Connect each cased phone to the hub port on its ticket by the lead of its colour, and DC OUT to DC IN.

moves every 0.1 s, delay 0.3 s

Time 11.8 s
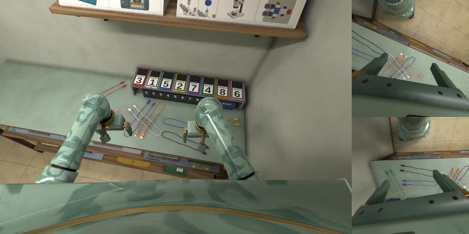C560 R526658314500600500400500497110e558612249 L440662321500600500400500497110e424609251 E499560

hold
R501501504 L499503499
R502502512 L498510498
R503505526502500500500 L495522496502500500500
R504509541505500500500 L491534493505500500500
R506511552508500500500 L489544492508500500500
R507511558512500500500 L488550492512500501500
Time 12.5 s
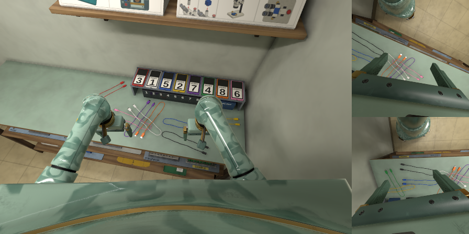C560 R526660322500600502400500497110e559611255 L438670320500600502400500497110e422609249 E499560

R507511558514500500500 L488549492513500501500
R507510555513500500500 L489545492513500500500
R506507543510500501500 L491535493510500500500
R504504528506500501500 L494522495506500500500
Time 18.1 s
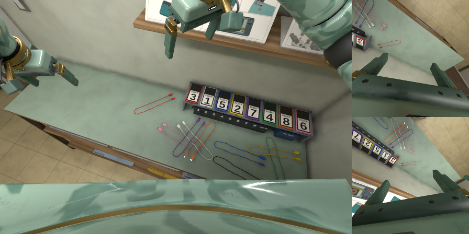C560 R509565337485597521419500441110e581545312 L411597334499597526400500497110e385579262 E499560

hold
hold
R501501499 L501501499e497498499
R499504500e504495500 L499504500e492495498
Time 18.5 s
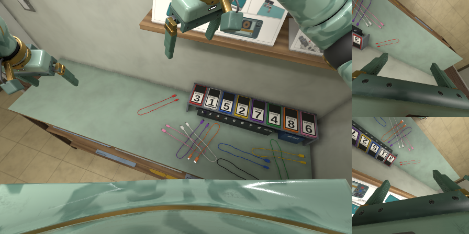C560 R509565337485597521419500441110e580545312 L411597334499597526400500497110e385579262 E499560

R498507500e507492500 L498507501e489494498
R499509500e506495500 L499509500e489495498
R501512499e505500499 L501512499e490500498
R502515499e505505499 L502515499e492504498
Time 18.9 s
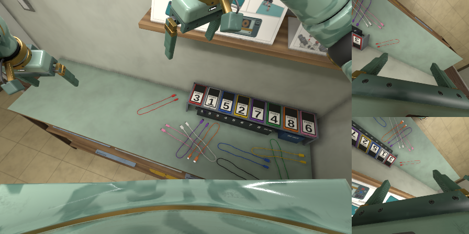C560 R509565336485597521419500441110e583541312 L411597334499597526400500497110e382575262 E499560

R501519500e505508499 L501519499e493507498
R499521500e504510499 L499522500e493509497
R499524500e504513499 L499524500e494512498
R500524500e504514499 L500523499e495514498
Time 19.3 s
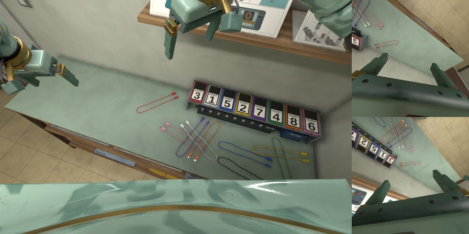C560 R509565337485597521419500441110e584537312 L411598334499597526400500497110e378570261 E499560

R501522499e503515499 L501522499e496515499
R501520499e502515500 L501521499e497515500
R500520499e501515500 L500520500e497515500
R500520499e501515500 L500520500e497515500
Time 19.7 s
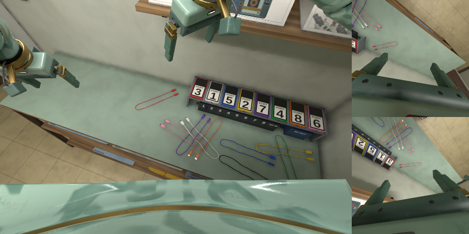C560 R509566336485597521419500441110e586533311 L411599334499597526400500497110e376566260 E499560

R500520500e501515500 L500520500e498516500
R500520500e501515500 L500520499e498516500
R500521499e501516500 L500520499e498516500
R500520499e501516500 L500520499e498516500
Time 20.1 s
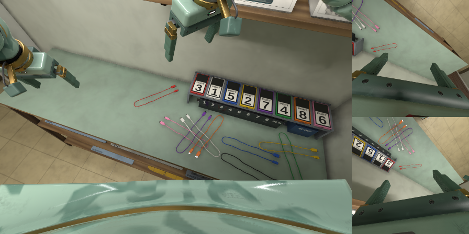C560 R509566336485597521419500441110e587531311 L411599334499597526400500497110e375564259 E499560

R500520500e501516500 L500520500e498516500
R501520500e501516500 L500520500e498516501
R501521499e501517500 L500521500e498517501
R500520499e501517501 L501520499e498518501
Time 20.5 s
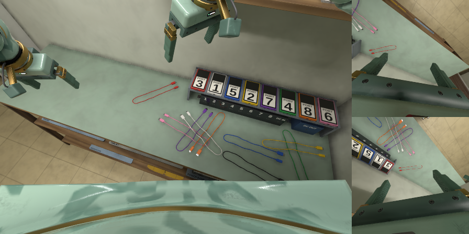C560 R509567336485597521419500441110e587528311 L411599333499597526400500497110e374561259 E499560

R500520500e500517501 L500520499e499519501
R500522500e501518501 L500522500e499519500
R500520500e501516501 L500520500e499517501
R500519500e501516501 L500520500e498516501
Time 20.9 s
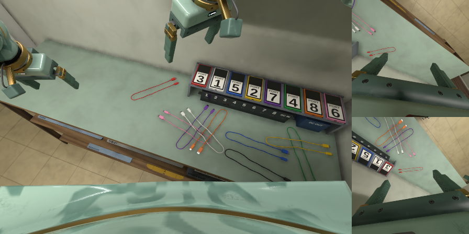C560 R509566335485597521419500441110e588527310 L411599332499597526400500497110e373561258 E499560

R500520499e501517501 L500520499e498517501
R500521499e501518502 L500521499e498519501
R500521500e501519502 L500522500e499519501
R500520500e501518502 L500520500e499517501
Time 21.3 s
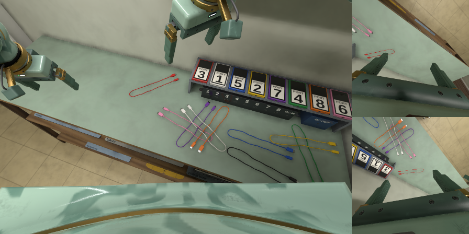C560 R509566334485597521419500441110e588525310 L411599331499597526400500497110e372559257 E499560

R500519500e501516502 L500518500e498516501
R500520499e501516502 L501519499e498517502
R500522499e501518502 L501522499e498519501
R500522500e501519502 L500522500e498519501
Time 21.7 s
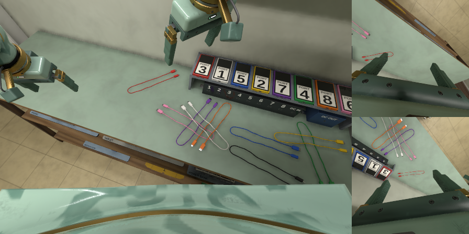C560 R509566332485597521419500441110e588522309 L411599330499597526400500497110e372557256 E499560

R501522500e501518503 L500522500e498519501
R501522500e501518503 L500522499499500500500e498519501
R500520499e501517503 L500520499e498518501
R500519499e501516503 L500519500e498516501
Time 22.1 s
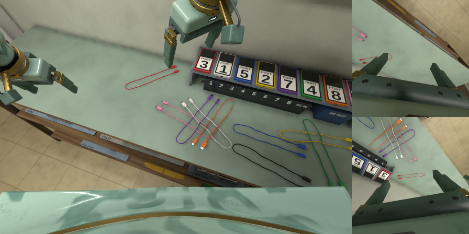C560 R509566331485597521419500441110e589522308 L411599328499597526400500497110e371556254 E499560

R500519500e501515503 L500520500e498516501
R500519500e501515503 L500519500e498516501
R500519499e501515503 L500518500e498516500
R500517499e501513503 L500517499e498514500
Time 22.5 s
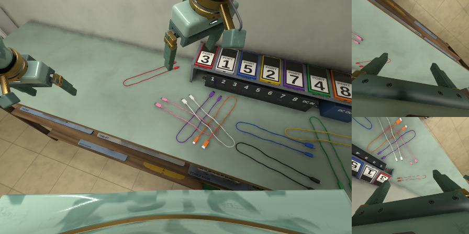C560 R509566328485597521419500441110e589520307 L411599326499597525400500497110e370555253 E499560

R500516500e501512503 L500517499e497513500
R500516500e501513503 L501516499e497514501
R500515499e501512503 L501515500e497515501
R501512499e501510502 L500512500e497513501
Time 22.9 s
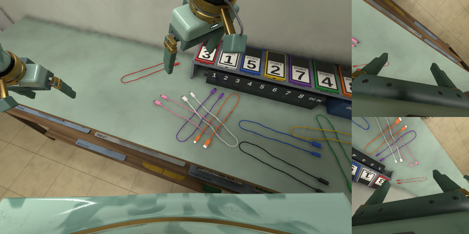C560 R509566326485597521419500441110e590518306 L411599323499597525400500497110e369553251 E499560

R500509499e501506501 L500509499e498509500
R500506499e500501500 L500506499501500500500e499504500
Re500497499
hold
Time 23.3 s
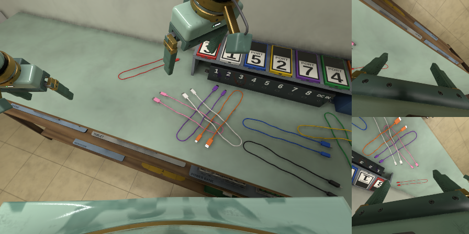C560 R510564323485597521419500441110e590515304 L411597321499597525400500497110e368551249 E499560

hold
hold
hold
R500500499
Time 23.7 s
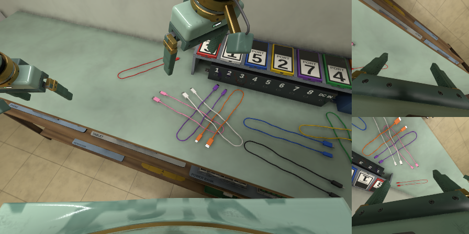C560 R510564323485597521419500441110e590513304 L411597320499597526400500497110e368550248 E499560

E488496
E461489
E430480
E409474
E409474
E430480
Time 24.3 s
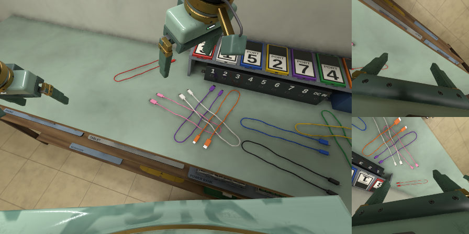C558 R497565322482597519428500431110e580514314 L400597306496597526401500483110e367551229 E491557

hold
hold
hold
hold
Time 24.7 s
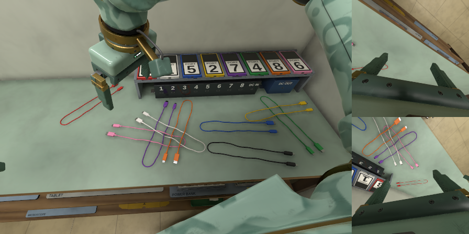C552 R470567315477597512453500412110e550515333 L382599269488597523411500454110e375553186 E473552

hold
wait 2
R507503502
R515506505
R528511509500501500500
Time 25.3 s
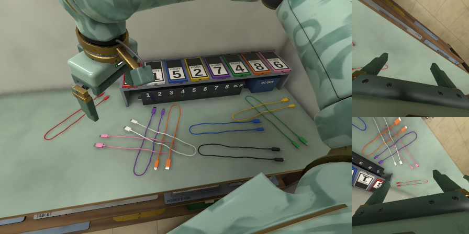C552 R467567313477597511456500410110e547516334 L381599265487597523413500451110e377553181 E471552

R540516512500503500496
R548519515500507500500
R551520516500512500493
R552521516500519499500
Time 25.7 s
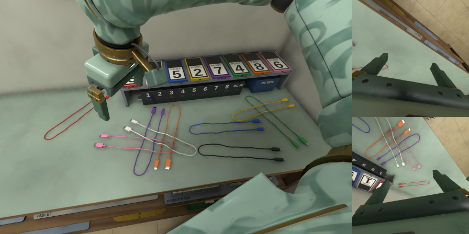C552 R478572317477597512454500411106e559520336 L381599265487597523413500451110e377553181 E471552

R551522517500525499490
R550521517500531500500
R549520516500534500491
R547519515500535499500
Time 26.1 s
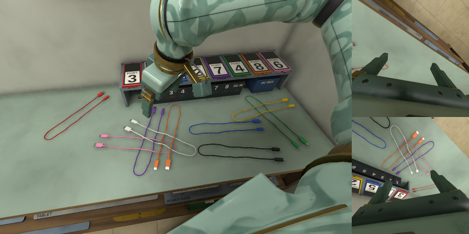C552 R500581325481596518432500427089e581525333 L381599265487597523413500451110e377553181 E471552

R545519514500536499491
R543518513500536499500
R541517513500536499490
R540517512500536500500
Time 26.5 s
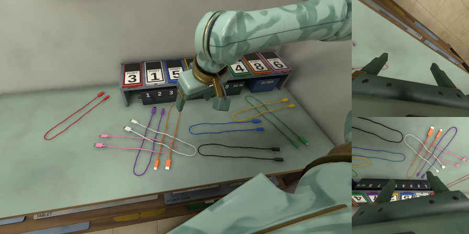C552 R519589331490597524406500465071e597530326 L380599265487597523413500451110e376553181 E471552

R539517511500536500491
R539517511500535499500
R539518510500535499491
R539519510500535500500
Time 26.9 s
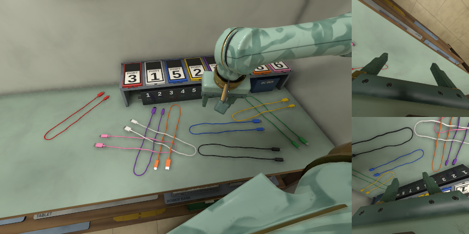C552 R539598338506597525404500526052e607534319 L380599265487597523413500451110e376553181 E471552

R539520510500535500491
R541522511500535500500
R543525511500533500495
R543527511501526499500
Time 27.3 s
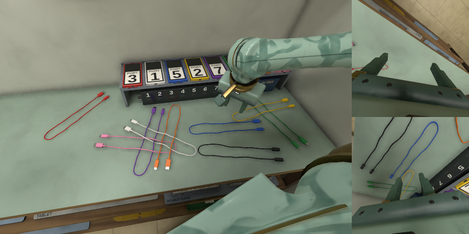C552 R556606343518597517431500572034e614538313 L380599265487597523413500451110e376553181 E471552

R540529511501518499500
R533528509500510500500
R525524507500504500500
R514516504
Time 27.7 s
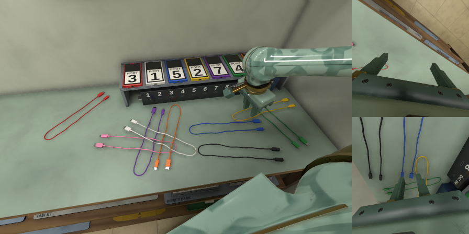C552 R574619348524597509466500594029e618540307 L380599265487597523413500451110e376553181 E471552

R506508502
R501503500
R500501500
hold
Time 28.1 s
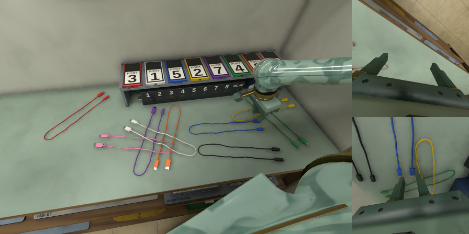C552 R582626350525597507470501595029e619541306 L380599265487597523413500451110e376553181 E471552

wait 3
R499499500
hold
hold
R500499499
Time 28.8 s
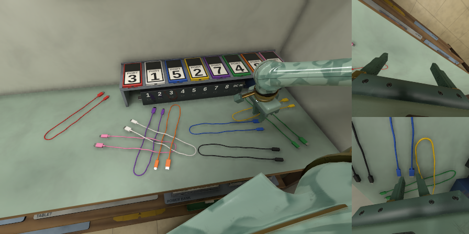C552 R582627351525597508469500595029e619541306 L380599265487597523413500451110e376553181 E471552

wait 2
R504505501500501500500
R507511502
R510517503501501500500
R511521503
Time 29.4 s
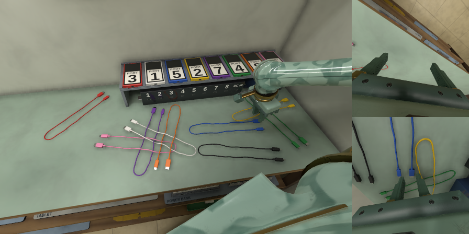C552 R582627351525597508470500595029e619541306 L381599265487597523413500451110e377553181 E471552

R508519502
R504513502
R497507500500500500500
R493503499
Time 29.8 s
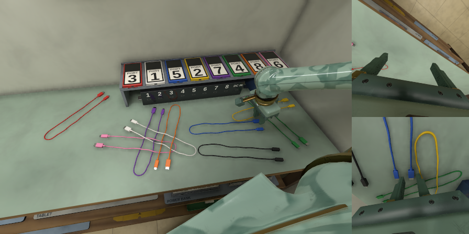C552 R586635352525597508471500596029e618542308 L380599265487597523413500451110e376553181 E471552

R490504499
R490505499500501501471
R490505499
R494505500500500502500
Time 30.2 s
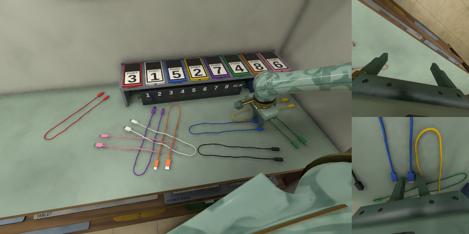C552 R586637352526596508470500596029e616543310 L380599265487597523413500451110e376553181 E471552

hold
R497505500
hold
hold
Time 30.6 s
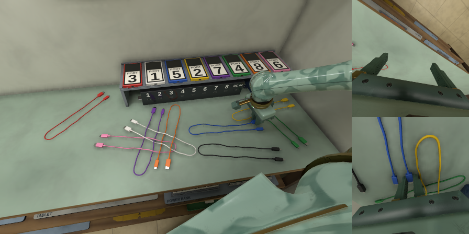C552 R584637352526596508471500596015e616543311 L381599265487597523413500451110e376553181 E471552

R497505500500500502514
hold
hold
hold
R497504498
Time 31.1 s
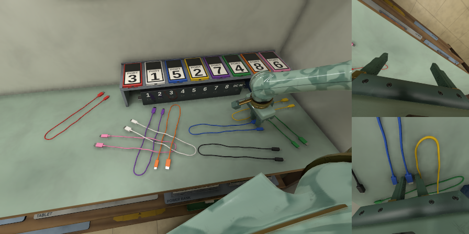C552 R584637353526596508470500596028e616543310 L381599265487597523413500451110e377553181 E471552

R494502497
R493502497
R494504498
R495505498500501501471
hold
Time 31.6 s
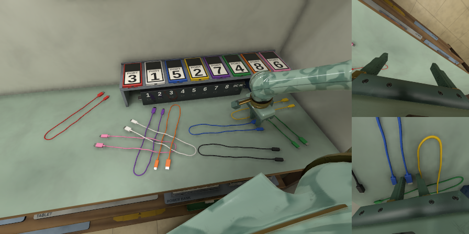C552 R583637352526596508470500595029e615543310 L380599265487597523413500451110e376553181 E471552

hold
hold
hold
hold
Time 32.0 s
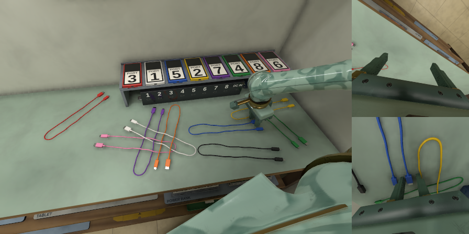C552 R583637352527596508470500596029e615543311 L380599265487597523413500451110e376553181 E471552

R502500501499500499505
hold
hold
hold
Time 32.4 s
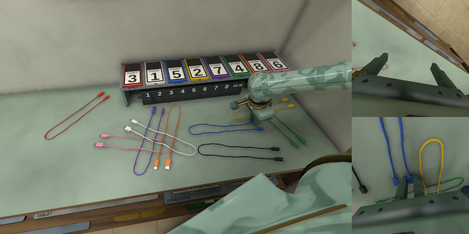C552 R583637352527596507470501596016e615543311 L381599265487597523413500451110e376553181 E471552

R500500500
R500500500500500500509
hold
hold
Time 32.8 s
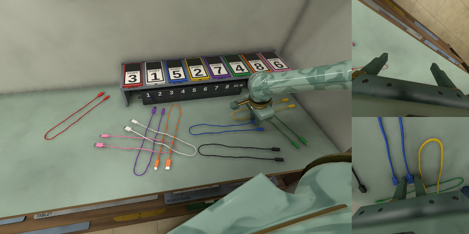C552 R583637352527596508471501596019e615543311 L381599265487597523413500451110e376553181 E471552

R498496499500500502500
R496490499501500503500
R494483498
R493480498
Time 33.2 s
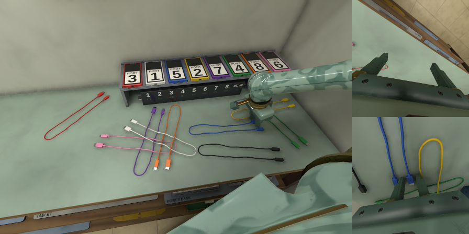C552 R583637352527596508470501596029e616543310 L380599265487597523413500451110e376553181 E471552

R494484498
R496489499
R498494500
hold
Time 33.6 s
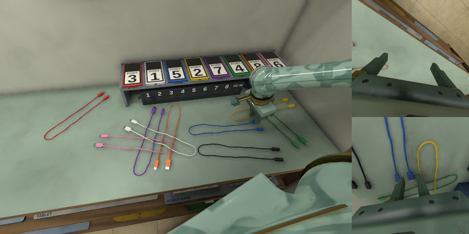C552 R580630351524597509470499596029e618542308 L381599265487597523413500451110e376553181 E471552

hold
hold
hold
hold
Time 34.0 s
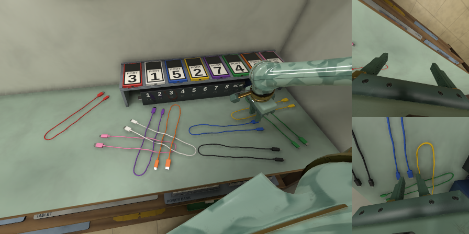C552 R579627351524597508471499596029e618541308 L381599265487597523413500451110e376553181 E471552

R502501499
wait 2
R500499500
R500496500
R501493499
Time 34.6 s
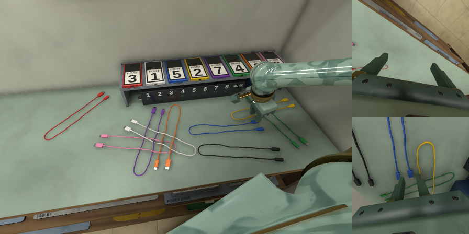C552 R579628351524597508471499596029e618541307 L380599265487597523413500451110e376553181 E471552

R504494499
R506496500
R506500501
R504504501
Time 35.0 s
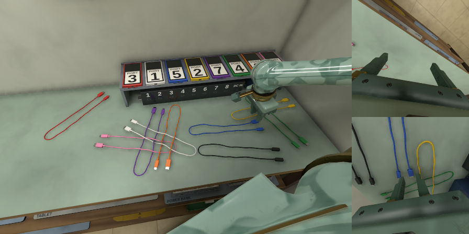C552 R580626351524597508471499596029e619541306 L380599265487597523413500451110e376553181 E471552

hold
hold
hold
R500506499499494500500
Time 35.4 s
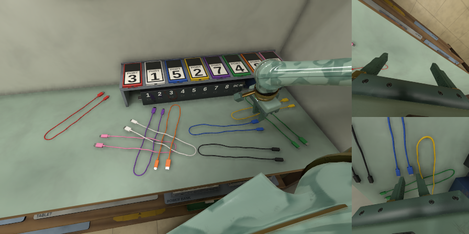C552 R582627351524597508471499596029e619541306 L380599265487597523413500451110e376553181 E471552

R500514499499487500500
R501520500500487500500
R502523501500490500500
R502519501500494500500
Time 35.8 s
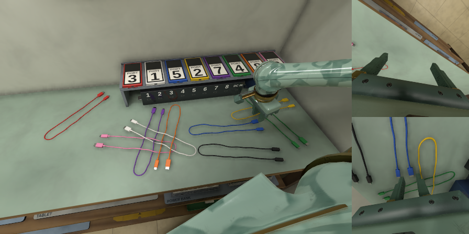C552 R582631351523597510459500591029e619542306 L381599265487597523413500451110e376553181 E471552

R502511501
R501504500
hold
R501503500500500500471
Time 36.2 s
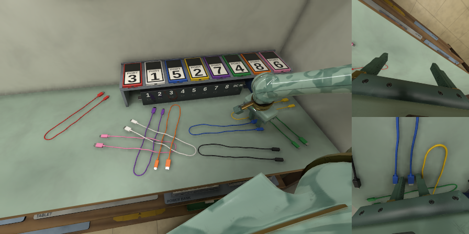C552 R583637352523597512452500588028e618543308 L381599265487597523413500451110e377553181 E471552

hold
hold
hold
hold
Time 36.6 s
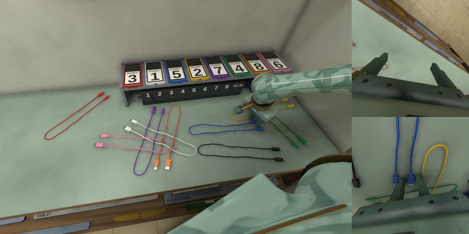C552 R583637352523597512452500588015e618543308 L381600265487597523413500451110e377553181 E471552

hold
R498498500
R493491500500499500500
R483480500500495500500
R473472501500490500500
R464473503500481500500
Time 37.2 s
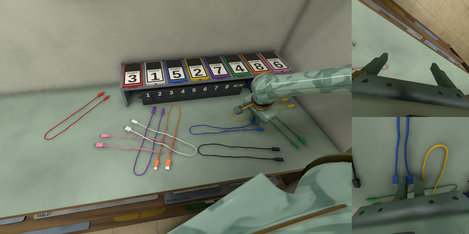C552 R582636351523597512452500588015e617543308 L380599265487597523413500451110e376553181 E471552

R459477506500473500500
R457482509500469500500e486495517
R458487509499467500500
R458491510500467500500
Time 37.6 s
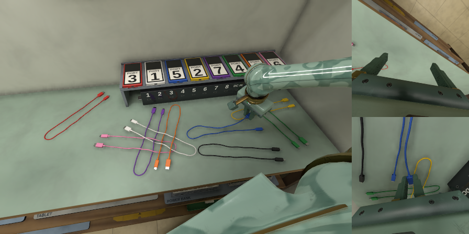C552 R566624353518597518429500571015e615542311 L380599265487597523413500451110e376553181 E471552

R458495511500467501500
R456499514500467501500
R455502517500469501500
R457507520500474500500
